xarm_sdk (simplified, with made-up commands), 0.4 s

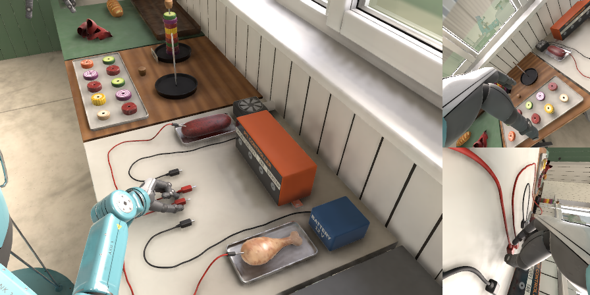R 561 -138 15, 77 -8 -63, 11 99 0, 14, tips 15 27 124, 16 67 125, 6 44 74. L 398 405 336, 0 0 -100, -100 0 0, 96, tips 15 12 123, 21 -106 124, 4 -106 125. Base. Camera 410 -749 731, 31 69 -65, 91 -41 0
right.set_servo_cartesian([561.2, -137.7, 14.6, 179.9, 50.7, 173.7])
right.set_gripper_position(123)
right.move_thumb(15.5, 26.6, 124.3)
right.move_index(15.8, 67.4, 125.3)
right.move_middle(6.1, 43.6, 74.3)
left.set_servo_cartesian([397.8, 404.6, 336.0, -180.0, 0.0, -90.0])
left.set_gripper_position(850)
left.move_thumb(15.1, 12.0, 123.1)
left.move_index(21.2, -105.6, 124.2)
left.move_middle(4.1, -106.2, 125.3)
base.move(0.0, 0.0, 0.0)

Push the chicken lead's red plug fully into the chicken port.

right.set_servo_cartesian([561.0, -137.7, 13.2, 179.9, 50.7, 173.7])
right.set_gripper_position(44)
right.move_thumb(15.6, 33.1, 124.3)
right.move_index(15.8, 61.1, 125.3)
right.move_middle(6.1, 43.6, 73.7)
left.set_servo_cartesian([397.8, 404.7, 336.0, -180.0, 0.0, -90.0])
base.move(0.1, -0.2, 0.0)
